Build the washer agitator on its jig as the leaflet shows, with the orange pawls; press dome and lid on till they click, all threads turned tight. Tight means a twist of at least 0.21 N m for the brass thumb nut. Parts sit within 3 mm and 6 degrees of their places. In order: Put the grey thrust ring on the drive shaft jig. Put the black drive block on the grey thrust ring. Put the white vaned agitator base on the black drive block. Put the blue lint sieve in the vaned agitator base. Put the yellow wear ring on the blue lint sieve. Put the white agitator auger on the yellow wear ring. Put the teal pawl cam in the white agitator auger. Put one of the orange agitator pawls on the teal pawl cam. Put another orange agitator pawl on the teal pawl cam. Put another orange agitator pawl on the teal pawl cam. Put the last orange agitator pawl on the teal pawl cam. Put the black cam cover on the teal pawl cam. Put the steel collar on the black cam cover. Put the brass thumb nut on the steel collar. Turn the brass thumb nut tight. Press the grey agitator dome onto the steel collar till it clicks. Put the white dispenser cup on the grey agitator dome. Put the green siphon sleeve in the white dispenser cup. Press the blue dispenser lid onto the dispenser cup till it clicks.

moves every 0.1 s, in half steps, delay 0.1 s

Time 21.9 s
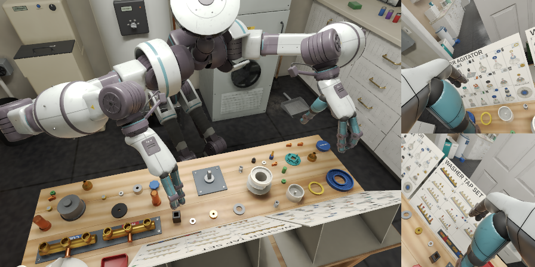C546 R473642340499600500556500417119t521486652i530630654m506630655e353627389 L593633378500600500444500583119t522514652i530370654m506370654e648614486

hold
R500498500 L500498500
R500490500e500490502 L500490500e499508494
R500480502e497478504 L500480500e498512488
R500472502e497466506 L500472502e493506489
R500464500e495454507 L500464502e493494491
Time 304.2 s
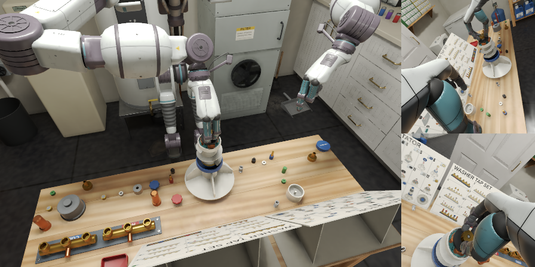C546 R504638384501600500499500400020t520537653i534577655m508578654e393568390 L590627412500600500571500571056t521494653i521390655m509446592e643568535

hold
hold
R500500500500500502500
hold
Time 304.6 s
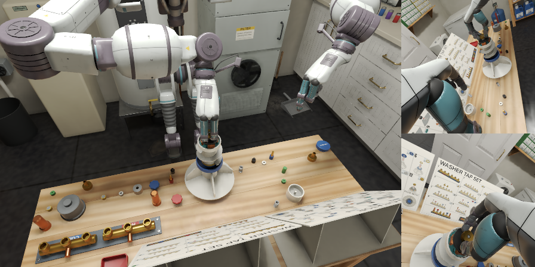C546 R504638384500600500490500400020t520537653i534577655m508578654e395568390 L590627412500600500571500571056t521494653i521390655m509446592e643568535

Rt503512497i499493498m500495498
R500502500500498502500t501503500i500498500m500499500
R498502500502492500500t500499500i500501500m500501500
R498502501502476500500
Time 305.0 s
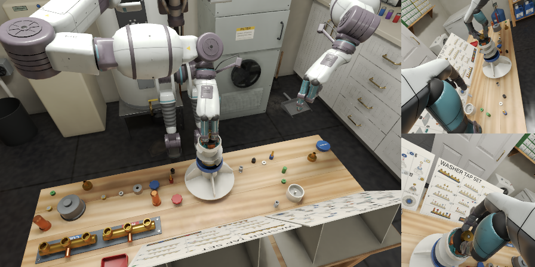C546 R505638384499600499492499400021t520536653i534577655m508579654e395568390 L590627412500600500571500571056t521494653i521390655m509446592e643568535

R498502500500454500500i499501500m500501500e450480511
R498502500500424500500t500500499i500501500m500501500
R498500500500402498500t500497500i500503500m500504500e400468530
R496498501501400496500t500496500i500504499
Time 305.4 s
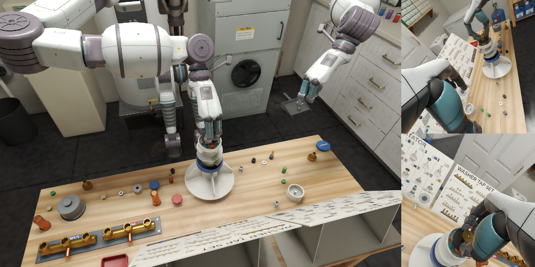C546 R504639384498600500533500406024t521535653i534580655m508580654e381563393 L590627412500600500571500571056t521494653i521390655m509446592e643568535

R496496499501406496500t500497500i500503499e421466529
R499498498501416496500t500499500i500501500
R500498498501428496500
R500500500503436497500e488452505
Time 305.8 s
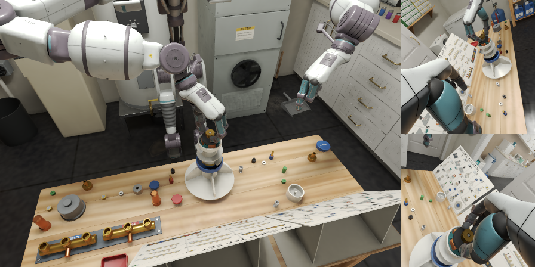C546 R504639384498600498584501446031t520532653i534583655m508583654e370556397 L590627412500600500571500571056t521494653i521390655m509446592e643568535

R500498498503440497500i500501500e502440500
R501496496502444499500
R499498496500448498500t501500500
R500500498500448498500m501501500
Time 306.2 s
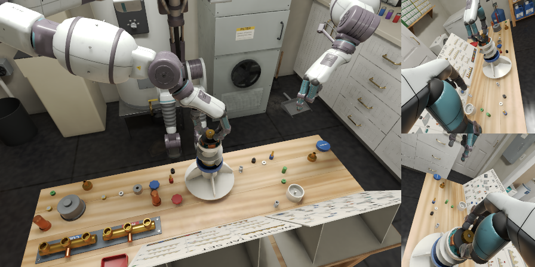C546 R504638384499600499598501482031t520532653i534584655m508583654e371547397 L590627412500600500571500571056t521494653i521390655m509446592e643568535

R500500498502448499500e505550495
R502498499502442500500
R500502498502436500500
R502498499500434498500
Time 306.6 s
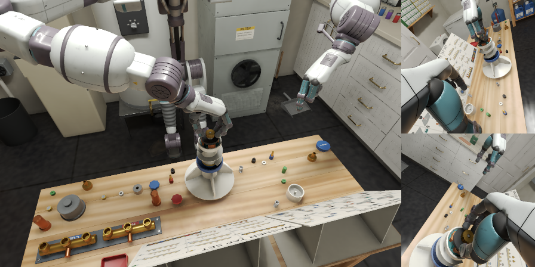C546 R504638384500600499596500527032t521532653i534584655m509584654e374557396 L590627412500600500571500571056t521494653i521390655m509446592e643568535

R502500499502424500500e554540482
R502500499500410502500
R504500499500398502500e598520470
R504504501501392502500
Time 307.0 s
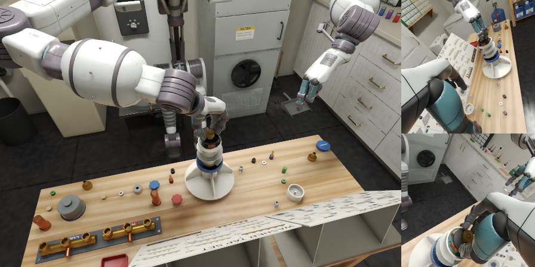C546 R504638383502600499564500577032t521532653i534584655m509584654e387564391 L590627412500600500571500571056t521494653i521390655m509446592e643568535

R504502499500390502500e617500474
R504500499499390504500
R504498501499402504500t500502500i499496500m500497500e602484485
R503500503499424504500t500504500i499494500m500496500
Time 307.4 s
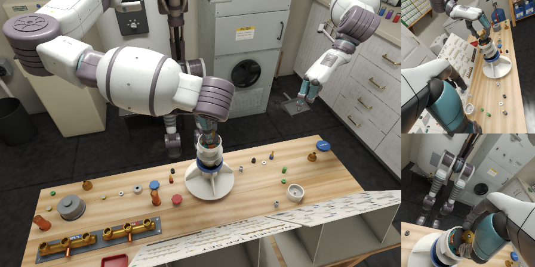C546 R504638383503600501490500599032t521532653i534584655m509584654e409564387 L590627412500600500571500571056t521494653i521390655m509446592e643568535

R500498500497452503500m500496500
Rt500503501i500494500m500496501
R498502500t500503500i500499499m500496500
Rt500498500m500495500
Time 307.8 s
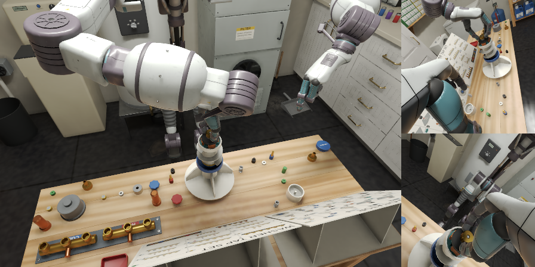C546 R504638384501600501462500593023t521535653i534578655m509579655e414563386 L590627412500600500571500571056t521494653i521390655m509446592e643568535

Rt500505499i500497499m500498499
Rt501514496i499491498m500494497
Rt502518495
R500500500500508502500t502520495i499490498m499492497
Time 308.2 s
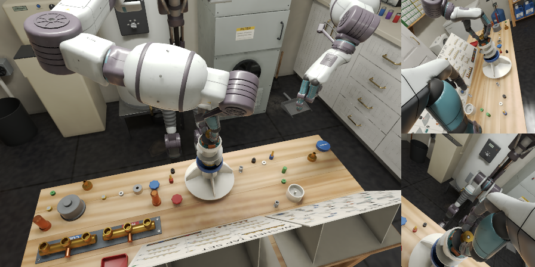C546 R504638384501600500462500593020t521536653i534576654m509578654e415563386 L590627412500600500571500571056t521494653i521390655m509446592e643568535

R500498500500520502500m499492497
R500498498500534502500t502518495i498490497e477498503
R499500498500548500500
R498500500500558498500t503519494m500491496
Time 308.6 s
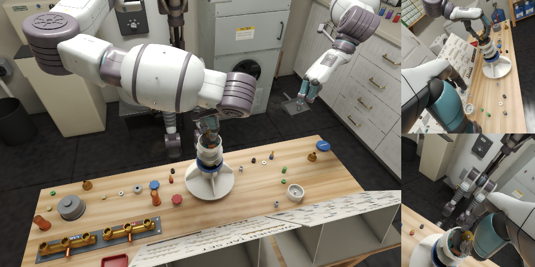C546 R504638384499600500475500597019t521538653i534576655m509578654e412564387 L590627412500600500571500571056t521494653i521390655m509446592e643568535

R498500501500562498500t503522493i498488496m500490496e441506506
R498498500500562498500t504524492i498487495m500489495
R500498500500562498500t504525491i498486495m499488495e436500511
R498498500500562498500
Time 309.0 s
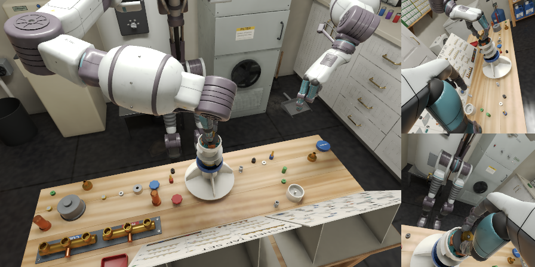C546 R504638384499600500519500598019t521538653i534576655m509578654e401565388 L590627412500600500571500571056t521494653i521390655m509446592e643568535

R498498500500562498500e435496515
R498498500500562498500
R498498500500562498500
R500498502500562498500e438486518
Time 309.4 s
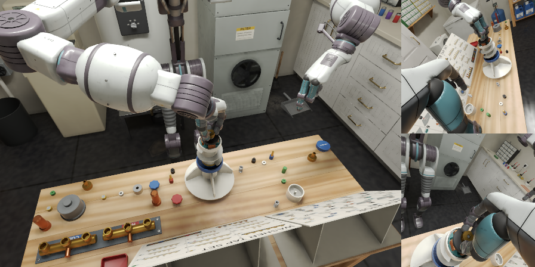C546 R504638383499600500560501580018t521538653i534576654m508577654e388564391 L590627412500600500571500571056t521494653i521390655m509446592e643568535

R500498502500562498500
R498498500499560498500e446472518
R498498501499560498500
R500498502500562498500
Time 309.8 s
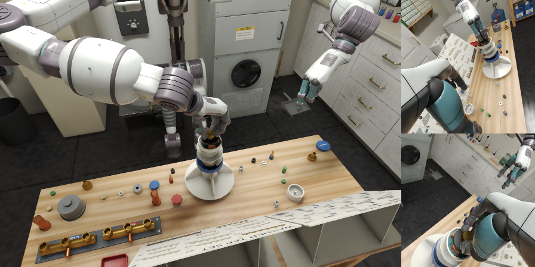C546 R504639384499600500591501541018t521538653i534576654m508577654e375558395 L590627412500600500571500571056t521494653i521390655m509446592e643568535

R500498502500560498500e472454512
R498498500499558498500
R500498502498556500500e484468508
R499498504500554500500
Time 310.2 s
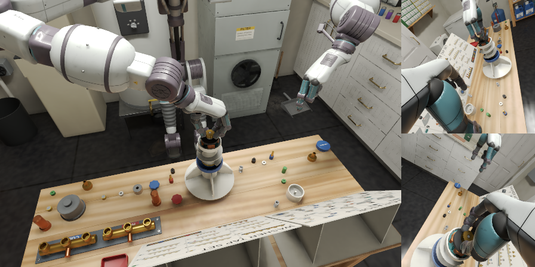C546 R504638384500600501600500503018t520538653i534576654m508577654e371551397 L590627412500600500571500571056t521494653i521390655m509446592e643568535

R500500502500554500500t506525492i497486495m500489496
R500500500498554500500
R500498500498544500500
R500498500498530500500
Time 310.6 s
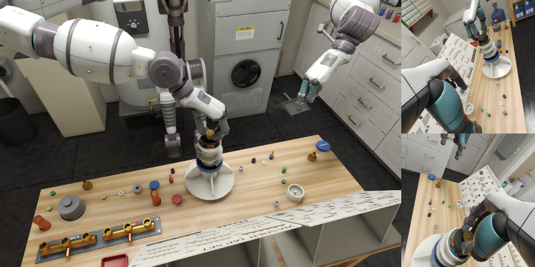C546 R504638384500600501593500464018t519538653i534575654m509578654e370551398 L590627412500600500571500571056t521494653i521390655m509446592e643568535

R500500500498522500500
R500500500500498500500 L500500500
Rt509525492m499488495
hold
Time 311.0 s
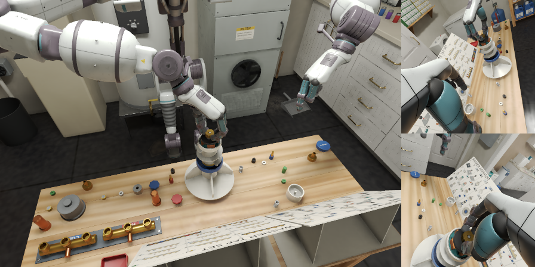C546 R504638384501600500589499454018t519538653i534575654m509578654e369554398 L590627412500600500571500571056t521494653i521390655m509446592e643568535

hold
hold
R500500500500504502500
R498498500500510502500
R498498500500514502500
